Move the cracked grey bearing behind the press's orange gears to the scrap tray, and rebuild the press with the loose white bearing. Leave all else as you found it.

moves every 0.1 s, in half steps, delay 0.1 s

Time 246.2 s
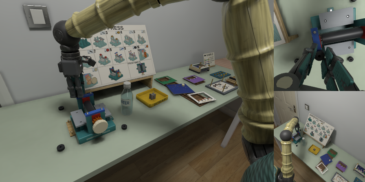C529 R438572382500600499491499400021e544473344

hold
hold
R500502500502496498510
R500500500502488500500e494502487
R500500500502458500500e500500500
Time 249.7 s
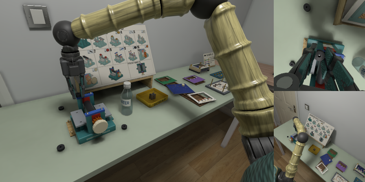C529 R437573382500600500596501529021e553481382

R500502500502568500500
R500502500500558500500
R500502500500556500500
R500502500500556498500
R500502500500556498500e489488459
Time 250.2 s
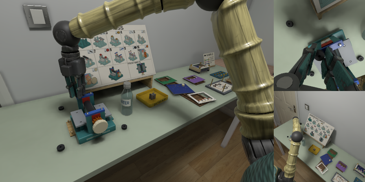C529 R438573382500600500596500472021e551477370

R500502500502546500500
R500500500500494500500
hold
hold
hold
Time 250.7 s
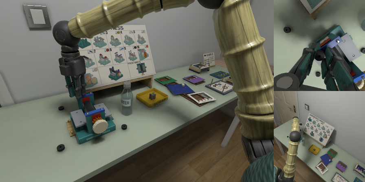C529 R438573382500600499593500464021e551476369

hold
R500500500500496500510
hold
hold
hold
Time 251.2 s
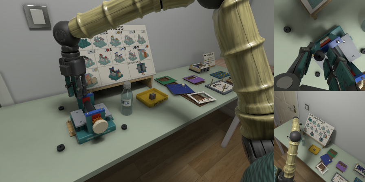C529 R438573382500600499594500466031e551476369

R500496498500498500500
R500474500502484500500
R496452501502466500500
R470454505500438500500e491522540
R439474513500412500500e460550560
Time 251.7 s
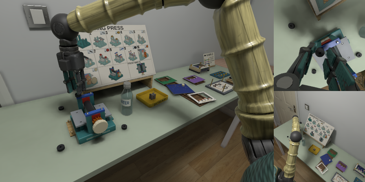C529 R435564382500600500600500491031e551478373

R413496524500398500500e434570561
R405502527500394500500e420580553
R414500531500396500500e425578544
R427502537500398500507e434574538
R442512541500400502500e447566534
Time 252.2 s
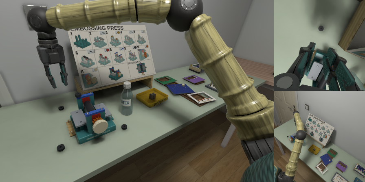C529 R413563390501600500564500577032e532497386

R454524539500402502500e458568540
R467544532500400502500e470566546
R480572522500396500500e482562548
R492592510500398500500e490554546
R496600501500404502500e496550543
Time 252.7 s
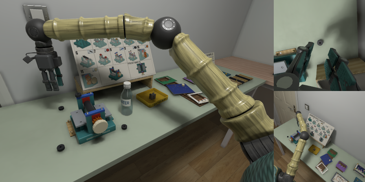C529 R405579397501600500474500596038e525514398

R500594500500430502500e496542535
R500588498500466500500e494534523
R500562498e496520513
R500526498e499508506
R502504500
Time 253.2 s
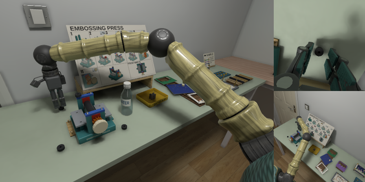C529 R405598397500600500444500583038e523522403

R502498500
hold
R500508500500500500496
R502522500
R502530502500502502500
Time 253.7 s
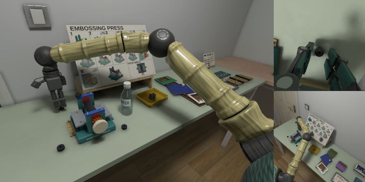C529 R405600397500600500444500583034e523523404

R500528502
R500516500500500500500
R500506498
hold
R502498498500500500478
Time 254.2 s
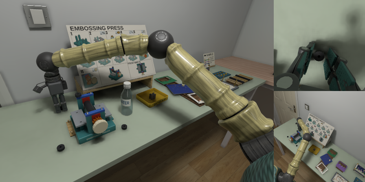C529 R405604398500600500445500583034e523524404

hold
hold
hold
hold
hold
R500470500500484500500
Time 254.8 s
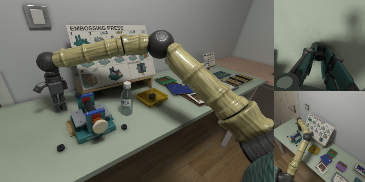C529 R405604398500600500445500583021e523524404

R500438500500462500500
R502410498500434500500e511490502
R502398498500410500500e509494503
R504396501500400500500e508490501
R508398499500398500500e508488499
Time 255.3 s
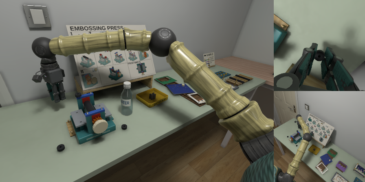C529 R405584398500600500409500541021e526521405

R523412494502398500500e518486507
R539430491502398500500e532486521
R557450488500396500500e547488536
R573466487500396498500e561494548
R588482482500396498500e574500560
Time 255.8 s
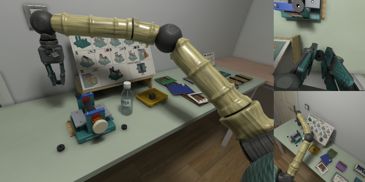C529 R415564396499600501415500447021e537517412

R602494480500398498500e581508567
R608500479498398498500e583514567
R604504480498398498500e578522559
R586516483500404498500e560530550
R565528487500418498500e540532540
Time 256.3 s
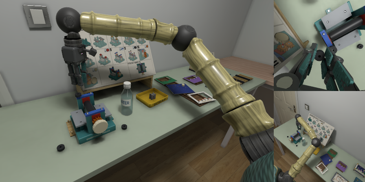C529 R442563391498600501495500400021e558522429

R533534492499448496500e519526525
R509532496500474498500
R500522498500490498500
hold
hold
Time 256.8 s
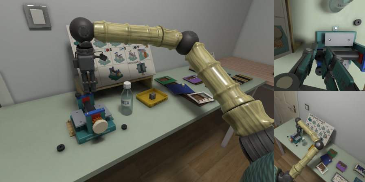C529 R449570389500600500530500404021e560526432

hold
R500502498
R499504496
R499506496
R500506498
